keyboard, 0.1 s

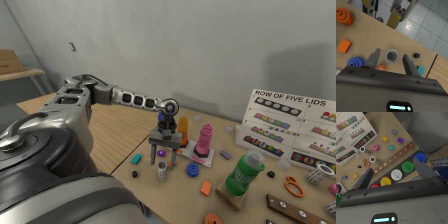R 551 170 -40, 41 87 29, 59 0 -81, 110. L -21 386 240, -13 87 -48, -97 0 25, 62. Base. Head 44 33. Camera 1278, 0 55 83, 100 0 0

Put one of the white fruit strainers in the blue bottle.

L> x27
